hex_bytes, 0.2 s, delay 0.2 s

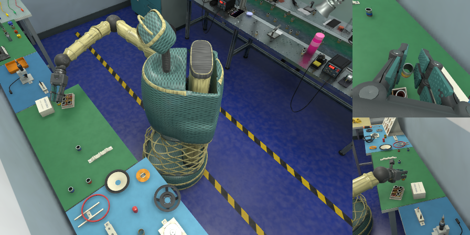R -705 1070 906, -11 51 -85, -99 -1 12, 22. Camera 1987, 1 81 59, 100 -1 0

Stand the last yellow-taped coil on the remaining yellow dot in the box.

71A7E170373580286AD5E
